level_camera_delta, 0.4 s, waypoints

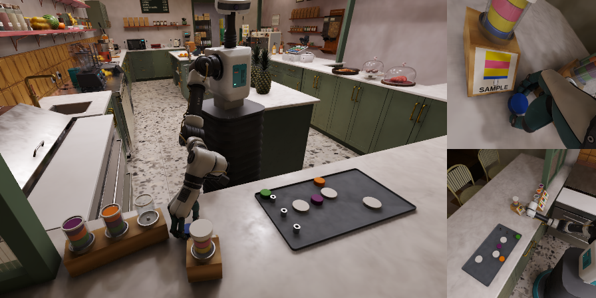R -126 564 506, 0 100 0, -55 0 -84, 46, tips 15 17 124, 24 78 125, 7 78 125, -10 40 66, -22 39 60. Base. Camera 580, -1 48 88, 100 2 0

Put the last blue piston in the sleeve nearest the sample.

R499500500500498500478t500503500i500498500m499497500r500500500l500500500 B500500500
